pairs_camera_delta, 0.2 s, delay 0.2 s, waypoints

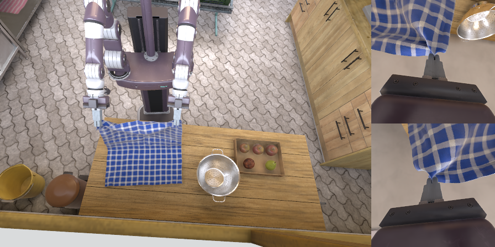R -389 -1 864, -7 96 29, 100 5 7, 2. L -42 -6 896, -11 95 30, 99 11 3, 2. Camera 1208, 9 -43 -90

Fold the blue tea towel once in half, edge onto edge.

R: position x=-10 y=-20 z=+88 rotation rx=+16.4 ry=+1.3 rz=+1.9 grip=-2 | L: position x=-10 y=-21 z=+88 rotation rx=+16.3 ry=+2.4 rz=+1.8 grip=-2
